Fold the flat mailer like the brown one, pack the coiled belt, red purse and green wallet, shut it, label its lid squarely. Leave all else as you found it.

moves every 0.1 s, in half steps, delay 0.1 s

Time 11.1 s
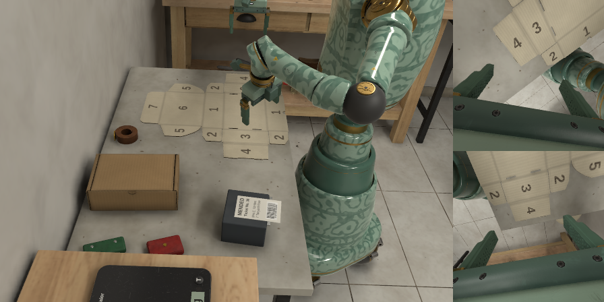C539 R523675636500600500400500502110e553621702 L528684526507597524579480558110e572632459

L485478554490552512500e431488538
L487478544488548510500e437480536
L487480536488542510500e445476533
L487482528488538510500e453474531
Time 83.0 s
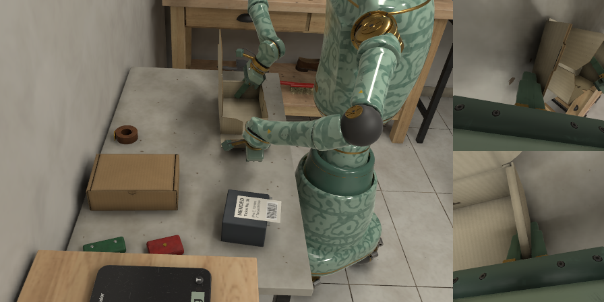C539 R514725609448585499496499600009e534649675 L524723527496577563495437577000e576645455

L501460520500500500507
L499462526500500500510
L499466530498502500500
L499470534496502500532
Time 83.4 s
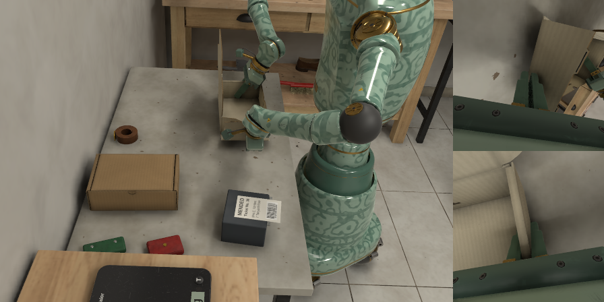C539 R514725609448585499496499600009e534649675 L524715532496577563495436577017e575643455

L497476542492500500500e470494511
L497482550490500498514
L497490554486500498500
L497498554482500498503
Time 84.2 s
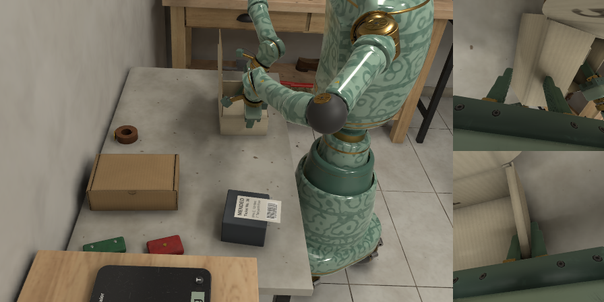C539 R514725609448585499496499600009e534649675 L523710552497589546495454589052e556644465

hold
hold
hold
L496510516484500502500
L493518528470496507497
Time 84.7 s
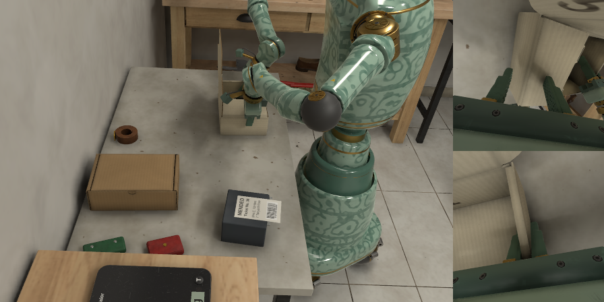C539 R514725609448585499496499600009e534649675 L523710553497590544495456590052e553644468

L487526522468492517500
L484530506471492525492
L482530494475492529500
L480534495479492531490
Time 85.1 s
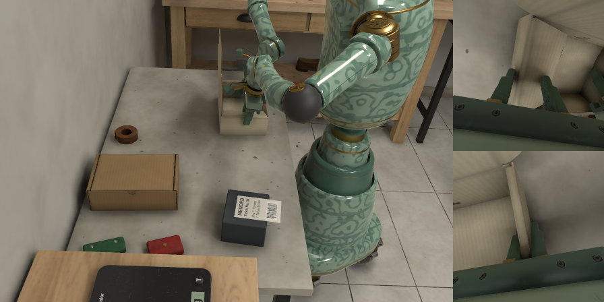C539 R514725609448585499496499600009e534649675 L521715556483596522495477597042e544646477

L480532491479494531500
R496516498 L480528493481496530490
L482522488479498531500
L484518490479498527490
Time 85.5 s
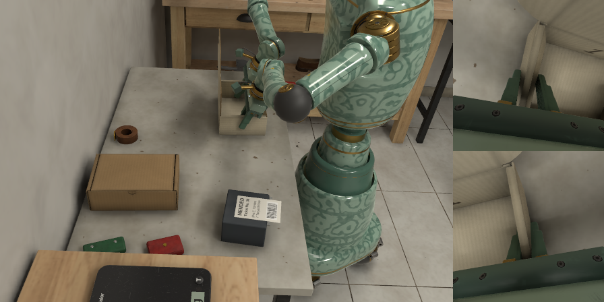C539 R514725610448585500497498600009e534649675 L517721554460592505495492600024e541652483

L486512488487498522500
L488510492496500518497
L492514492498500510500
L496518492500500504493
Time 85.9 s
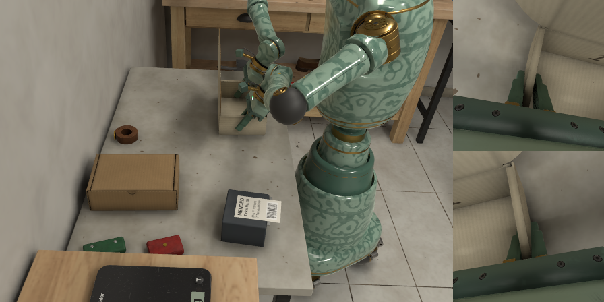C539 R514725609448585500497498600009e534649675 L515723553446584497495500600013e541655485

L498514494500500500487
R496516498500498510510 L500516496
R496516498500498510507
hold
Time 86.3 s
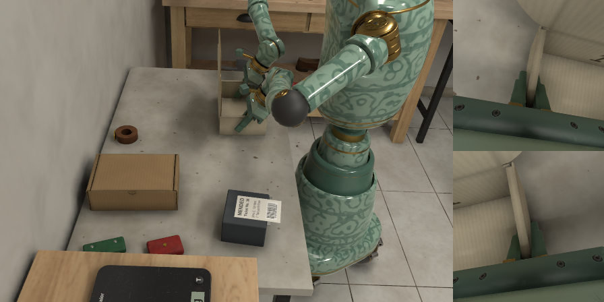C539 R514725609447585499496499600018e534649675 L515723552445584498495499600008e542656485

hold
L500518496498498498504
R498518500 L498524494
L498530492498498500507
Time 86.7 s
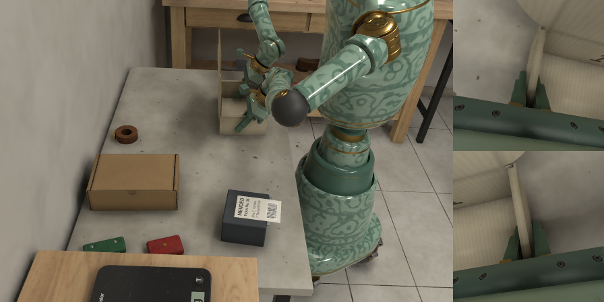C539 R514725609446584498495499600016e534649676 L515723552445584498495500600009e542656485

L498536492496498500500
L498534490
L498532490496498502500
L496532490496498504490
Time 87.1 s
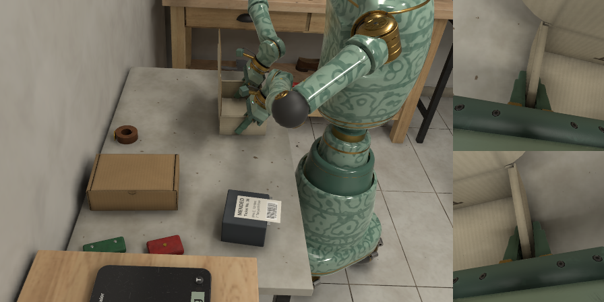C539 R514725609446584498495499600016e534649675 L515725552446584498496500600009e542657485

hold
hold
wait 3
R498510500500502506514e500506494 L496520494496498504521
R498500502 L496506500
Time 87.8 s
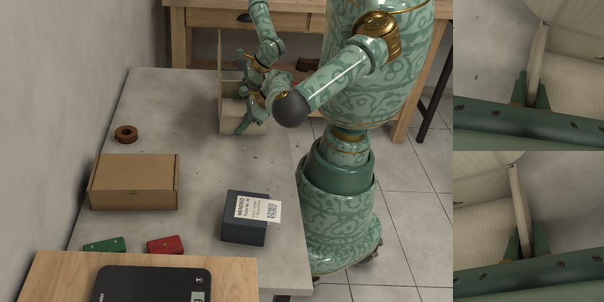C539 R514725609447585498495499600016e534649675 L515725552446584497496500600011e542657485

R500482502 L498484500e494496508
R502460500 L500462502e492484502
R508438500 L506440502e492474498
R512428502 L512428500e492468494
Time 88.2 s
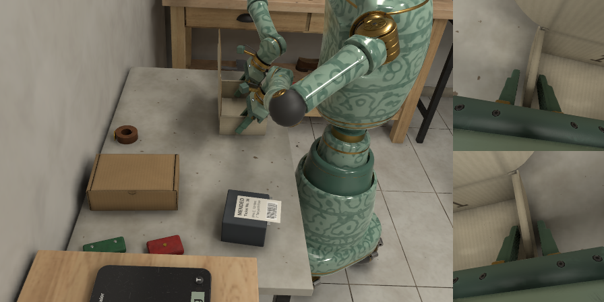C539 R514718609445583498496499600030e533644676 L515720553445583496495501600030e540653485

R512428502502500502500 L512426498e490464496
R512436506502500498500 L510434492500498500500
R527458531501502476500 L499460452500492496500
R541474557501506456500 L488482408500486492500
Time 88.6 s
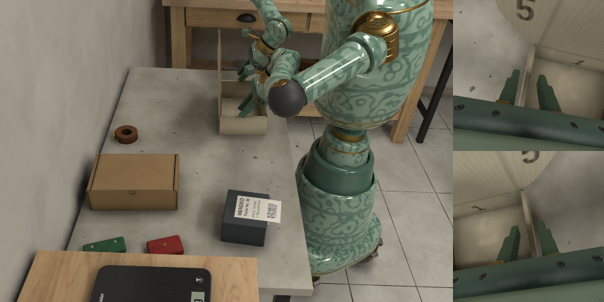C539 R518703611447585499496499600030e533634681 L517705551445583496494501600030e541645480

R548480567501506448500 L485492390502482490500
R548478567501506446500 L481494390502482490504
R541480555499506454500 L469494395502482490500
R529484539499504466500 L459496399502482490512
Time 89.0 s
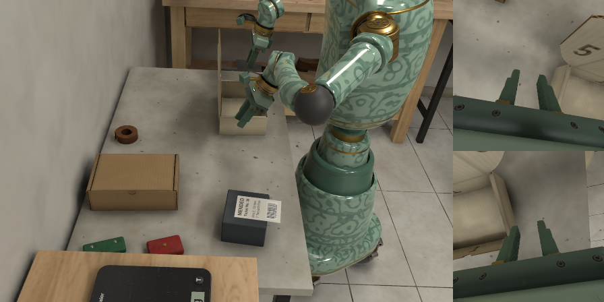C539 R527698625482598501500499600030e542626696 L513702527452587490481501598034e558639463

R515492522499502480500 L448498405504482490500e545474469
R506498506500502492500 L436498414504484492509
L430496418504484492500
L430498420504482492508
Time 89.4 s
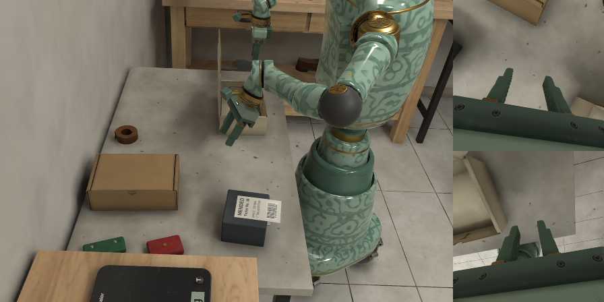C539 R530697629494600500502500600030e544625698 L500702506460591487468500595051e565635458

L430498420504484492500
L428498422504484492509
L428498422504484492500
L432498426502484492504
